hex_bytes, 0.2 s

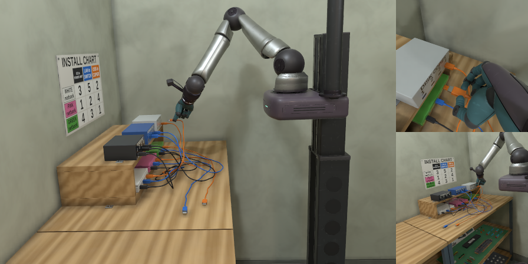R -123 319 1630, -46 89 3, 2 -3 100, 4, tips 19 33 106, 18 59 108, 6 45 63, -10 43 55, -22 42 50. Base. Camera 496, -1 22 97, 100 5 0

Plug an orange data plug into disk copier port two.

8468568F17FC7FF82BFFF800800800800800800800800800800800800800800800800800800
